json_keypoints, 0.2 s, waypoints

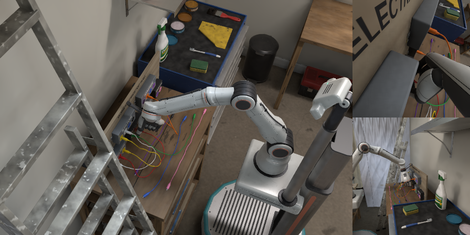R 722 108 73, 29 32 -90, -3 -94 -34, 0, tips 23 56 154, 26 81 157, 9 64 90, -14 61 80, -32 60 72. Base. Camera 177 1174 1737, 20 -58 -79, -92 -38 5
{"arm": {"points": [687.2, 70.2, 181.8, 722.4, 117.4, 76.8, 721.7, 98.6, 70.0], "thumb": [23.1, 56.1, 154.2], "index": [26.1, 80.7, 156.6], "middle": [9.0, 64.2, 89.6], "ring": [-14.3, 61.4, 79.8], "little": [-31.5, 59.6, 72.5]}, "base": [0.0, 0.0, 0.000]}

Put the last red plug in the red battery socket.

{"arm": {"points": [697.7, 69.9, 184.0, 733.1, 117.4, 79.1, 732.5, 98.1, 72.2], "thumb": [29.4, 83.0, 137.3], "index": [31.7, 53.1, 137.7], "middle": [8.9, 64.2, 89.5], "ring": [-14.2, 61.3, 79.9], "little": [-30.2, 59.1, 72.5]}, "base": [0.5, 0.3, 0.000]}
